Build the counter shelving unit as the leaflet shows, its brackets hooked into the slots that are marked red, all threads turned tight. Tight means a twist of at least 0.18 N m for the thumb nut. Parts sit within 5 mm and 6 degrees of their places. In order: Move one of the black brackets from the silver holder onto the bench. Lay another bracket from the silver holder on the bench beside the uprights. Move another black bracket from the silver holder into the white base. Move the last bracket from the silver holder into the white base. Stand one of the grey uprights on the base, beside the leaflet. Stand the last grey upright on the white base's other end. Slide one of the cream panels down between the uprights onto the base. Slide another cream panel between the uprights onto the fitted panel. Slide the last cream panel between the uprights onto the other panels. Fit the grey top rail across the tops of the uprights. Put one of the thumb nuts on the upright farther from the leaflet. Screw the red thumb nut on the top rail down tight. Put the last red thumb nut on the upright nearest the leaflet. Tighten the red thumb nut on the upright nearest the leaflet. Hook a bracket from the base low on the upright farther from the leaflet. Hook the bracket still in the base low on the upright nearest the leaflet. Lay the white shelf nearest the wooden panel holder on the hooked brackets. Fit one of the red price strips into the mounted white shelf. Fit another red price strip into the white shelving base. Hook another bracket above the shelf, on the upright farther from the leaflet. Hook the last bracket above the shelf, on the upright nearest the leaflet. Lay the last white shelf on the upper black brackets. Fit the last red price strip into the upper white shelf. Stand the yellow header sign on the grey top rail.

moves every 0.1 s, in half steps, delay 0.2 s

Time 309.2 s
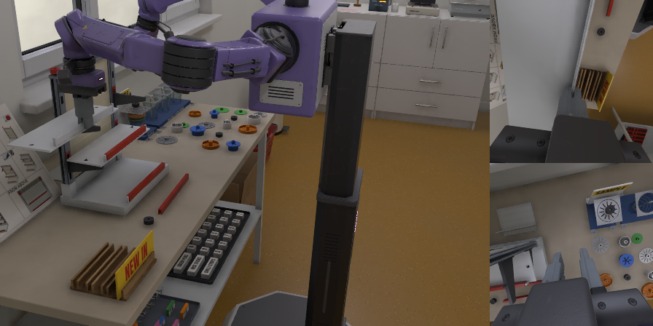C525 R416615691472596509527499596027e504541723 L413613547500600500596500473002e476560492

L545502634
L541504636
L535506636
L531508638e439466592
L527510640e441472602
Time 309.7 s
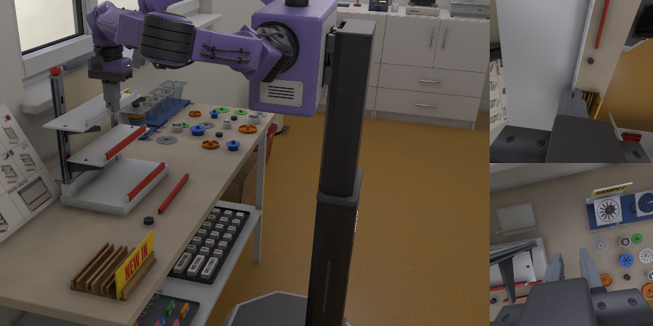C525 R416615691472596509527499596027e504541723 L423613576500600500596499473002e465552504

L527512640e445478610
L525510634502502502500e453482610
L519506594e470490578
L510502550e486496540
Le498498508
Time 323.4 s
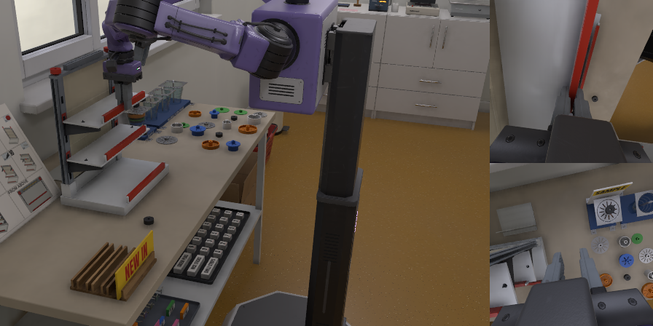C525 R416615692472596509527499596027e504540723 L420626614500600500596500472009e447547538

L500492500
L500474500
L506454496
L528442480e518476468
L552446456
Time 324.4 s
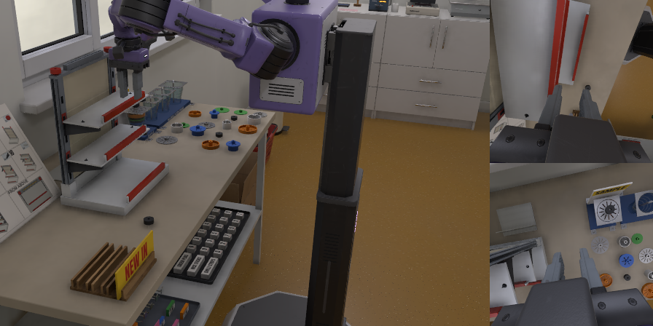C525 R416615692472596508527499596027e504540723 L427614602499600500596501472030e454542524

L499534374
L499550380
L499564386
L497578390
L497586394
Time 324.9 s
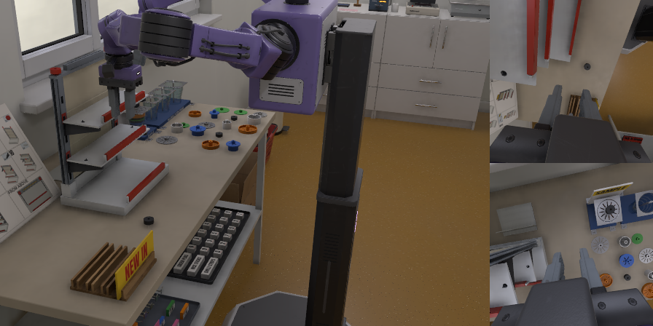C525 R416615691472596509527499596027e504540723 L427620574500600500596501472030e467552501

L501588396
L509588396
L519582396
L529576396
L537568396
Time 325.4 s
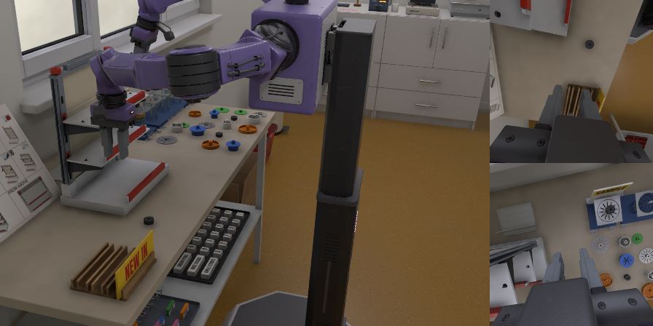C525 R416615691472596509527499596027e504540723 L427638551500600500596500472030e481566489

L547564394
L555560394
L563556394e622550491
L565554394498498500500e620540499
L563550398
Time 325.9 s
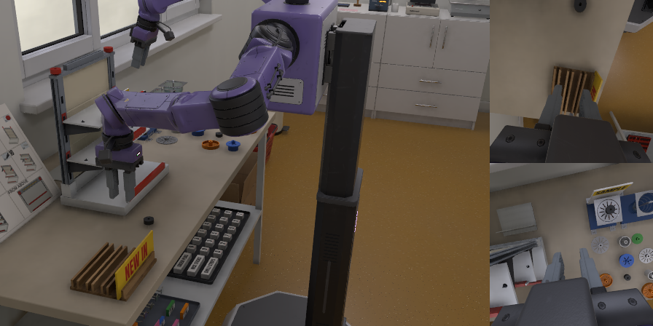C525 R416615691472596509527499596027e504540723 L435653528500600500596500472030e503579482

L544536428
L524518464
hold
L500500500500500500500
hold
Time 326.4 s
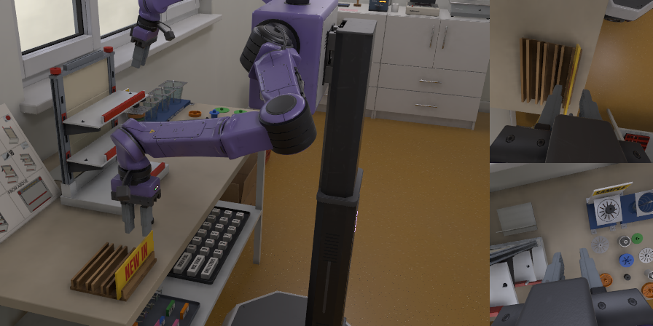C525 R416615691472596509527499596027e504540723 L446662509500600500596500473030e523586483

hold
L496524484
L492552472500498500500
L490576468
L492582476e474510500
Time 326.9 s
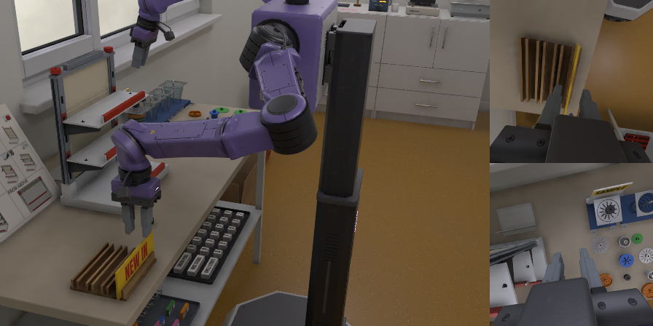C525 R416615691472596509527499596027e504540723 L446663509500600500596500473030e523586483

L496574486
L500558494500500502500
L500534498
hold
L500504500
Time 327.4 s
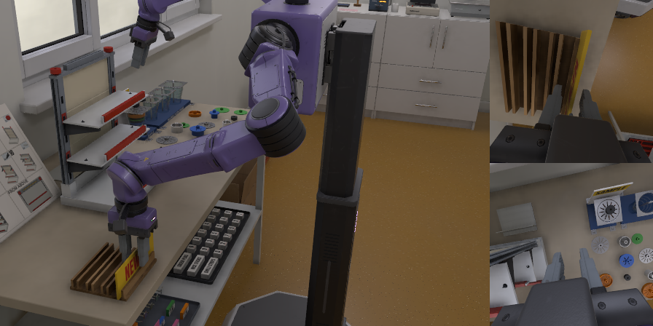C525 R416615691472596509527499596027e504540723 L445679504500600500596500474030e517587483

hold
hold
L500500500500500500470
hold
hold
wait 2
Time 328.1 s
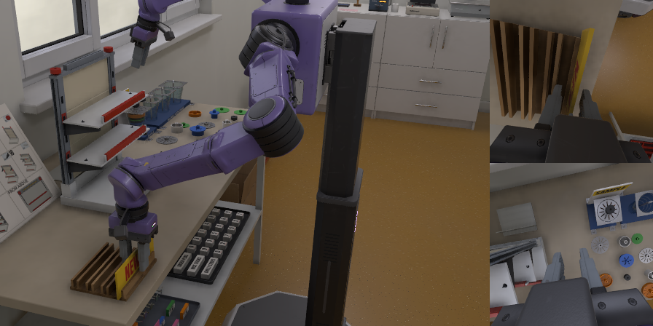C525 R416615691472596509527499596027e504540723 L445681504500600500596500474030e516587483

hold
L500490500
L500476500
L502458500
L502444500
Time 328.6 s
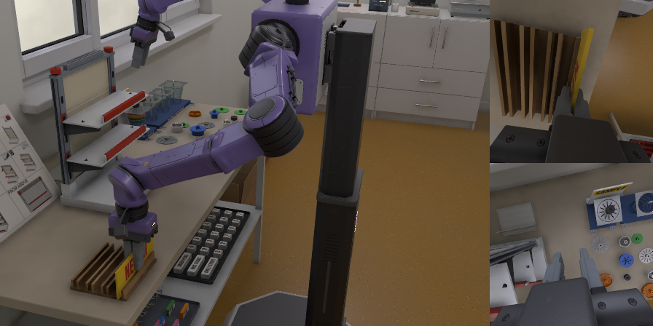C525 R416615691472596509527499596027e504540723 L445681504500600500596500473007e516587483

L490434518
L470430552e470486496
L450428582e436478494
L441428596
L439426600
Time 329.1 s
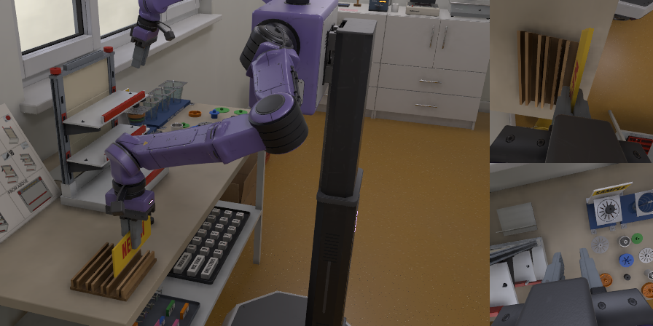C525 R416615691472596509527499596027e504540723 L442668508499600500596500474007e518585482

L441426600
L447424600500502500500
L451422600
L457420600
L463418600
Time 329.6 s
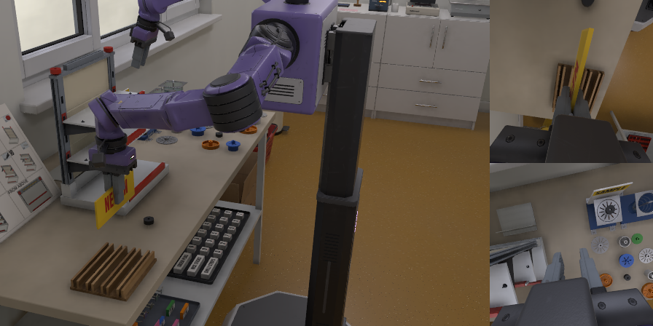C525 R416615691472596509527499596027e504540723 L429651530500600499596500473007e498576483

L469414602
L477412600
L483410600
L487410600
L487410602502502500500
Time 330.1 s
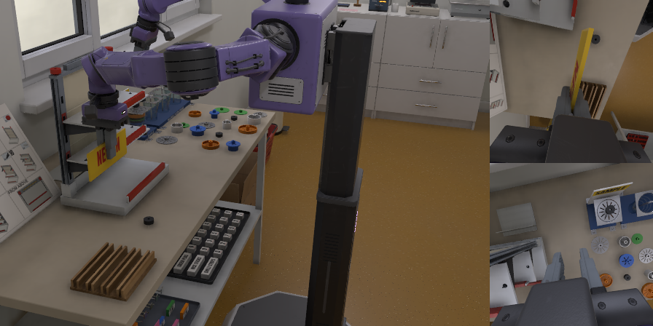C525 R416615691472596509527499596027e504540723 L422633552500600499596500473007e479563490

L485410602e444436566
L481412604e446438574
L477412602e450440580
L471414602
L467416602
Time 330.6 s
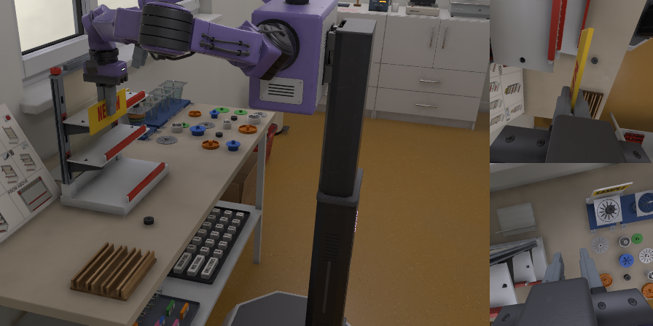C525 R416615691472596509527499596027e504540723 L418613575500600499596500472007e465548504

L463418604
L461420604
L459422604e471466608
L457420604
L457422604
